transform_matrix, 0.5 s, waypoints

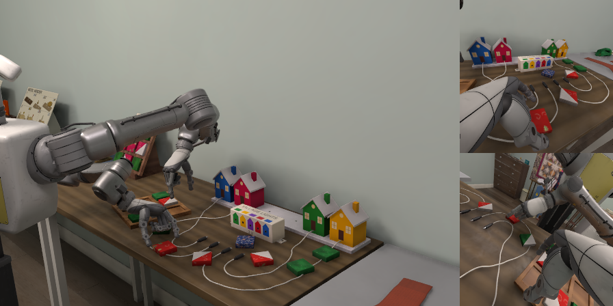R 555 -271 91, -4 -16 -99, -96 30 -1, 51, tips 11 5 134, 17 97 136, 7 47 80, -11 44 71. L 292 -362 45, -31 -53 -79, -88 47 3, 52, tips 11 -5 134, 17 -98 135, 7 -47 80, -11 -43 71. Base. Camera -885 -1223 745, 85 44 -29, 45 -89 -5
right matrix: -0.293 -0.955 -0.038 0.555 -0.942 0.295 -0.162 -0.271 0.166 -0.012 -0.986 0.091; gripper: 0.051; thumb: 0.011 0.005 0.134; index: 0.017 0.097 0.136; middle: 0.007 0.047 0.080; ring: -0.011 0.044 0.071
left matrix: -0.352 -0.883 -0.310 0.292 -0.707 0.468 -0.531 -0.362 0.614 0.032 -0.789 0.045; gripper: 0.052; thumb: 0.011 -0.005 0.134; index: 0.017 -0.098 0.135; middle: 0.007 -0.047 0.080; ring: -0.011 -0.043 0.071
base: 0.000 0.000 0.000

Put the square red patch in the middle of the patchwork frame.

right matrix: 0.088 -0.995 0.051 0.461 -0.925 -0.101 -0.367 -0.444 0.371 -0.015 -0.929 0.096; gripper: 0.052; thumb: 0.012 0.005 0.134
left matrix: -0.351 -0.884 -0.310 0.292 -0.705 0.467 -0.533 -0.363 0.616 0.031 -0.787 0.041; ring: -0.011 -0.043 0.070
